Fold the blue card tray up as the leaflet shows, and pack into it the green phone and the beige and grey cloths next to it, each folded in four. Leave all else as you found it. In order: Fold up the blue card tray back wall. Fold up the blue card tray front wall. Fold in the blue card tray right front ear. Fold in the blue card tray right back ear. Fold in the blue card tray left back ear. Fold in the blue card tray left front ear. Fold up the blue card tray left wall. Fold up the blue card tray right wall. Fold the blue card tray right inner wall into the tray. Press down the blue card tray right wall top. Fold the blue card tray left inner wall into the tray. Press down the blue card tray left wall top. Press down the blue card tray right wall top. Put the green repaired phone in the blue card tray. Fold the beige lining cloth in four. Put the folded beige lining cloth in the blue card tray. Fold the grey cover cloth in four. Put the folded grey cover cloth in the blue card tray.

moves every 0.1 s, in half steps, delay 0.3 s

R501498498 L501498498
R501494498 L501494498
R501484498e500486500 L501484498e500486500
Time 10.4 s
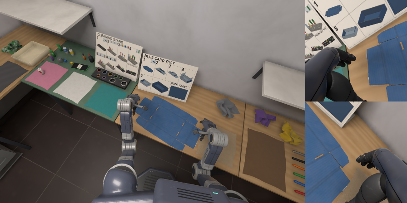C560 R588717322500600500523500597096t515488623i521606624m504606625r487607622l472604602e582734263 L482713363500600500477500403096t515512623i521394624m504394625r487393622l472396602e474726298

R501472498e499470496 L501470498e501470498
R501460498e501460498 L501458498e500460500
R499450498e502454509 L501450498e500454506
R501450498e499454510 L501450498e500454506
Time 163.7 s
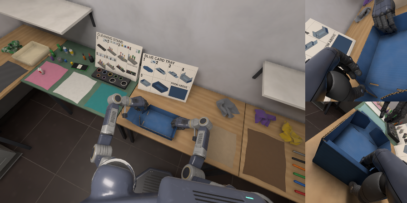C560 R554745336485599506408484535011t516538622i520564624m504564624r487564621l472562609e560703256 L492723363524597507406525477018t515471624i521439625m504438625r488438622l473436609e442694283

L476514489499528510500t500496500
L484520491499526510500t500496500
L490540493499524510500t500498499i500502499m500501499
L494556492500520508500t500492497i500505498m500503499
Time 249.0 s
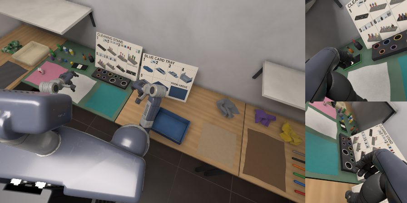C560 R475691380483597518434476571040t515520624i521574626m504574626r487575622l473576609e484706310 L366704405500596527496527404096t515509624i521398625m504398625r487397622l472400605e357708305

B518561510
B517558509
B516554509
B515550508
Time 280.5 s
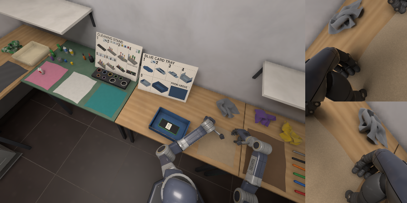C560 R658747319500600500508500600037t515520624i521572625m504573625r488574621l473575609e636730229 L612747339499600500430499428037t515480625i521428625m504427625r487427622l472424609e529721286

Rt501516496i500490498m500495499r500498500l500497500 Lt501485496i500508499m500504499r500502500l501503500
Rt501512496i500491498m500495499r500498500 Lt501486496i500510498m500505499r500502500
Rt501509497i500493499m500495500r500497500l500497500 Lt501494499i500507499m500504500r500503500l500503500
Rt500506498i499494499m500496500r500496500l500497500 L496516493t499514505i500494502m500500502r500499500l500499500
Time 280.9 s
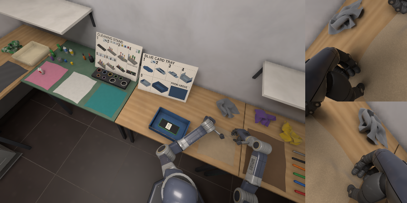C560 R659748320499600500507500600016t516536621i521565624m504569624r488567621l473569609e636730229 L613748340500600500430500428017t516464621i521433624m504431624r487432622l473430609e529721286

R499508496t500505499i499495499m500496500l500496500 Lt499510504i500495502m500497502r500502500l500502500
R499508498r500497500 Lt500499500i500500501m500499501r500502500l500502500
Rt500505499i500494499m500497500r500497500l500497500 L497516495t499505502i500500502m500502502
R499508498m500497500 L499516496
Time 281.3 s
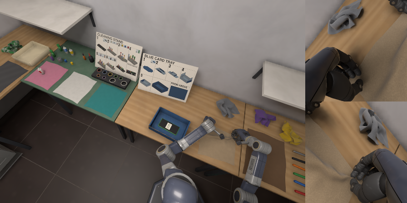C560 R658748320499600500507500600002t517544619i521559623m504563623r488563621l473565609e636730229 L612748339499600500430499428014t516465623i521437624m504435624r487434622l473432609e529721286

Rr500498500l500498500 Lt499505502i500496501m500498501r500502500l500502500
R499508498t500502500i500495499r500497500l500497500 Lt501489497i500502499m500501499r500503500l500503500
Rt499498501i500498500m500500501 Lt502480493i500507497m500504498r500503500l500503500
Rt499495502i500499500m500501501 Lt501485495i500506499m500504499
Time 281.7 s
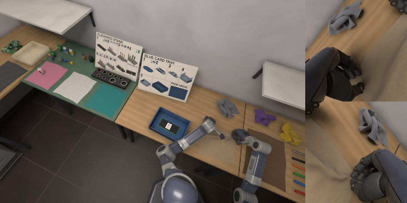C560 R658748320499600500507500600000t517545619i521559623m504560623r488560621l473562609e636730229 L613747339499600500430499428014t515466624i521438625m504436625r487437622l473434609e529721286

Rt499494503i500500501l499499500 L497514495t499512503i500497502m500500502r500497500l500497500
Rt499493503i500501501m500502501r500499500 Li500494503m499497503r500497500
Ri500502501l500499500 Li500493503m499496503
Rt500497501m500501501r500498500l500498500 Lt500507502i500492503
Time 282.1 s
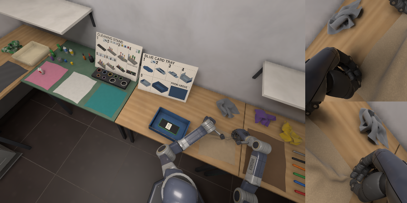C560 R658748320499600500507500600002t516542621i521558623m504559624r488558621l473560609e636730229 L613748339499600500430499428000t516453619i521442623m504439623r487439622l472437609e529721286

Rt500497501 Lt500506501i501492503m500496502
Rt500497501r500500501l500499500 Lt500499500i500497501m500499501r500506500l500506500
Rt500496501i500502501r500503500l500502500 Lt501492498i500501500m500501500l500507500
Rt500495501r500505500l500505500 Lt501486496i500504499m500503499
Rr500505500l500505500 Lt501486496i500504499
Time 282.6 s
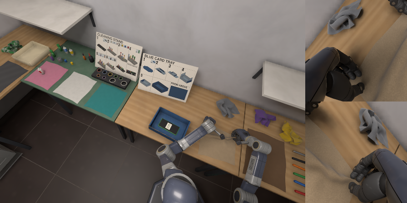C560 R658747320499600500507500600007t515537623i521559624m504560624r488556621l472558609e636730229 L613747339499600500430499428014t515467624i521440625m504438625r487436622l472434609e529721286

Rt500500501r500498500l500499500 Lt502483493i500508497m500505498r500501500
Rt501510497i500497499m500499500 Lt502484492i499510496m500505498r500501500l500501500
Rt502520492i500492497m500496498 Lt499509503i500497501m500498501
Rt503522490i499490496m500495498l500498500 Lt500502501i500502500m500498501r500501500
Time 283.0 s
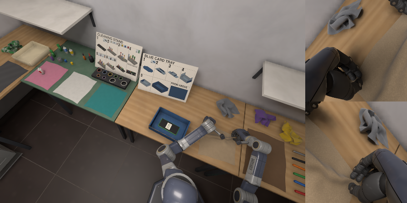C560 R658747320499600500507500600008t515536623i521558624m504560624r488560621l473562609e636730229 L613748339499600500430499428000t516456621i521443624m504441624r487442622l472441609e529721286

Rt502514494i499492497 Lt500509504i500496502m500496502
Rt503520490i499488496m500496499 Lt501497499i500501500m500500501
Rt504522489i500487495m500495499 Lt500506503i500495502m500497502
Rt504523488i500486494m500495498r500499500l500499500 Lt501492497i500502499m500501500
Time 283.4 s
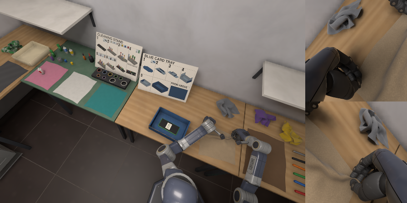C560 R658748320499600500507501600000t516544621i521557624m504557623r488557621l473559609e636730229 L613748339499600499430499428000t515456621i521443623m504442623r487443622l472442609e529721286

Rt504522489i499486495m500495498r500498500 Lt502482492i500508497m500504499
Rt503519490l500498500 Lt500505502i500500502m500502502r500499500l500499500
Rt503517492i498487496m500496499 Li500496503m500500502
Rt503515493i499488496r500499500 Lt501499500i499500500m500499500r500501500l500501500
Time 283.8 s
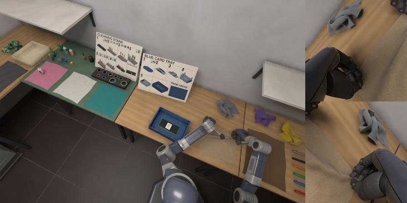C560 R658748320499600500507500600000t516546621i522557624m504556623r488556621l473558609e636730229 L613748339499600499430499428001t515458623i521443624m504442624r487444622l472442609e529721286

Rt502513494i499489496r500499500l500499500 Lt500504501i500499501m500499501r500499500l500500501
Rt504522489i499485494m501494498r500498500 Lt500498501i500502501m500503501r500505500l500504500
Rt504524487i499484493m501494497l500499500 Li500496502r500505500l500505500
Ri499483493 Lt500498501m500504501l501506500
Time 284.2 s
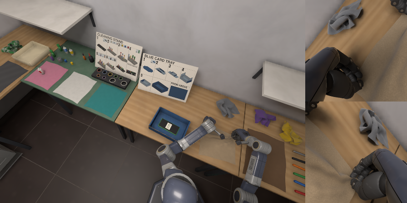C560 R658747320499600500507500600000t515546621i521557624m504555624r488554621l473556609e636730229 L613748339499600499430499428000t516458623i521444624m504444624r487443622l472441609e529721286

Rt504524487 Lt499495500m500505500r500505500l501505500
Lm500499500r500505500l500505500
Rm500494497 Li501499501m500501500r500502500l500503500
Lt501487494i500507498m500504498l500500499
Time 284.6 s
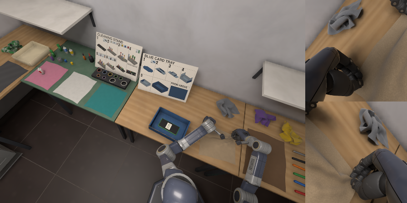C560 R658747320499600500507500600000t515546621i521557624m504555624r488553621l473555609e636730229 L613747339499600500430499428000t516458625i520443625m504447625r487448622l472447609e529721287

Lt503475487i500514495m501508496l500499500
Lt504468481i499518492m501510495l500499500
Lt504471483
Lt503482490i498512495m500504497r500497500l500497500
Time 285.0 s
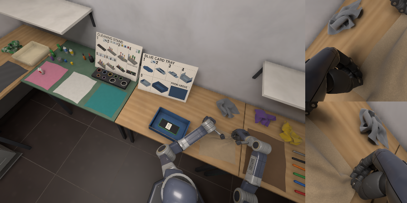C560 R658747320499600500507500600000t515546621i520557624m504555624r488553621l473555609e636730229 L613747339499600500430499428000t516454624i521443625m504448625r487451622l472450609e529721287

Lt501502499i499503499m500496500r500493500l500492500
L497516495t500515502i499497500m500492500r500493500l500490500
Lt500515503i499496501m500491502r500492500
Lt500512502i499495501r500494500l500495500
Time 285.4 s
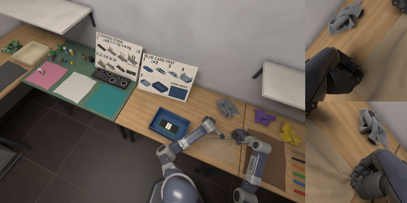C560 R658747320499600500507500600000t515546621i520557624m504555624r488553621l473555609e636730229 L613747339499600499430499428000t515451622i522444625m504449624r487448622l472446609e529721286

Lt500507501i499495502
Lt500507501i499494502m499496501
Lt500509501i499490502m499492501r500497500l500496500
Lt500511501i499487502m499489501r500495500l500494500
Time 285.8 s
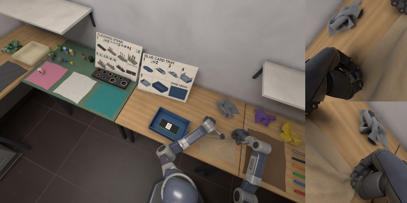C560 R658747320499600500507500600000t515546621i520557625m504555624r488553621l473555609e636730229 L613748339499600499430499428003t515461623i521443624m504443624r487440622l472438609e529721287

Lt500511501i500485502m500489501r500495500
Lt500511501i500486502m500491502
Lt499512500i500484501m500491501r500496500l500497500
Lt499514500i500481501m500489501r500494500l500495500
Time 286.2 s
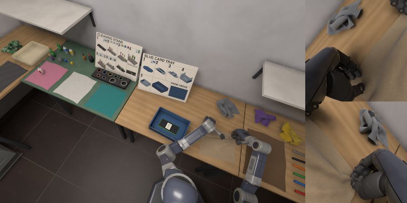C560 R658747320499600500507500600000t515546621i520557625m504555624r488553621l473555609e636730229 L613747339499600499430499428018t515470624i520439624m504435625r487435622l472433609e529721287

L499514498i501482501m500489501
Lt500506500i501485501m500491501
Lt501492500i501499501m500500501r500503500l500503500
Lt502479497i500510499m500506499
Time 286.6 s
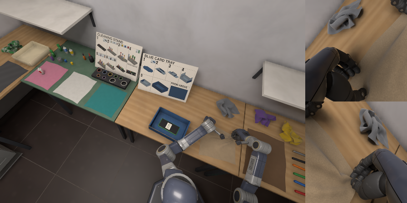C560 R658747320499600500507500600000t515546621i520557625m504555624r488553621l473555609e636730229 L612747339499600499430499428038t515481624i520429624m504428625r487430622l472429609e529721286

Lt503468492i500517497m500510498
Lt503467488i500520495m500511497
Lt502480492i500513497m500507499
Lt500499500i500501501m500500501r500498500l500498500
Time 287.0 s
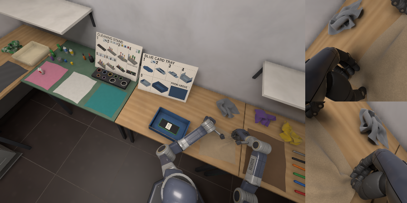C560 R658747320499600500507500600000t515546621i520557624m504555624r488553621l473555609e636730229 L613748339499600500430499428020t516465622i521431624m504430624r487432622l472431609e529721286

L497506495t498520507i500490503m500492503r500494500l500494500
Lt498530508i500484503m500488503r500491500l501491500
Lt498528506i500483503m500488502
Li500484503m500489503
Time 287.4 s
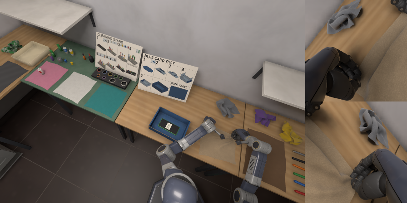C560 R658747320499600500507500600000t515546621i520557625m504555624r488553621l473555609e636730229 L613748339499600499430499428000t517451617i521440622m504436623r487431622l472430609e529721286

Lt499509501i500486502m500491502
Li500487502m500493502
Lt500501500i500489501m500494501
hold
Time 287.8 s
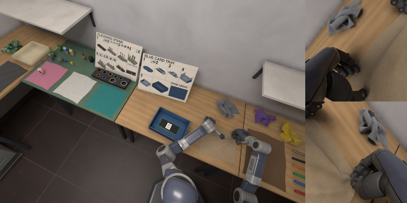C560 R658747320499600500507500600000t515546621i520557625m504555624r488553621l473555609e636730229 L612747339499600499430499428042t515482624i521426625m504424625r487423622l473422609e529721286

Li501493500
L499516498498500501500t500499500i501496500r500503500l500502500
Lt501494500i500503500m500501500r500504500l500503500
L499518498499500502500t501488498i500508499m500503499
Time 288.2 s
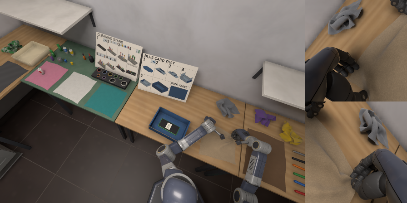C560 R658747320499600500507500600000t515546621i520557625m504555624r488553621l473555609e636730229 L612747339499600500430499428048t515483624i521420626m504420625r487423622l473422609e529721286

L499518498499500502500t501483497i500511499m500505499
Lt501486497i500509499l500501500
Lt500493499i500505500m500503500r500502500l500502500
Lt500502501m500503500r500504500l500504500
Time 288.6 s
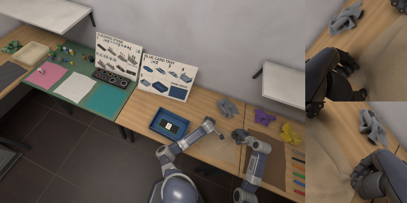C560 R658747320499600500507500600000t515546621i520557625m504555624r488553621l473555609e636730229 L613748339500600501430501428036t515475623i521425625m504423624r487427622l473424609e528722285

Lt499505502m500502501l500504500
L495516494497500503500t500505502i500502501
Lt500504501r500502500l500502500
Lt500502501i500503500m500501500l500502500
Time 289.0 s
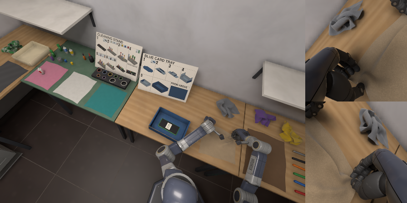C560 R658747320499600500507500600000t515546621i520557625m504555624r488553621l473555609e636730229 L613748339501600501430502428027t516469622i521427625m504426624r487430622l473427609e528722285

L497518495t500497499i500505499m500503499r500502500
Lt500492498i500508499m500504499
Lt502482495i500512498m500506499l500501500
Lt503474490i500516496m500508498r500501500
L495518494t503477490i499515496m500508498r500502500l500503500
